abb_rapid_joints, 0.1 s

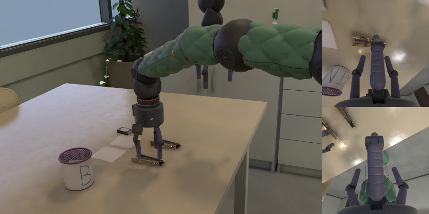R joints 9 24 14 90 -25 52 7, 545 -298 211, 0 0 -100, 0 -100 0, 102. L joints -21 87 -1 37 -21 65 -25, 673 -115 48, 0 0 -100, -83 -55 0, 62. Torso joints 214. Camera 236 725 548, 40 -84 -36, -91 -41 -5
T_ROB_R: MoveAbsJ [8.8,23.6,14.0,89.6,-25.3,52.3,6.7], vmax, fine, tool0;
T_ROB_R: g_MoveTo 101.9;
T_ROB_L: MoveAbsJ [-21.4,87.2,-0.6,36.7,-20.6,65.5,-25.2], vmax, fine, tool0;
T_ROB_L: g_MoveTo 62.0;
Set_torso [214.0];

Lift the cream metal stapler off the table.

T_ROB_L: MoveAbsJ [-20.7,92.8,-2.3,31.6,-20.6,66.6,-27.1], vmax, fine, tool0;
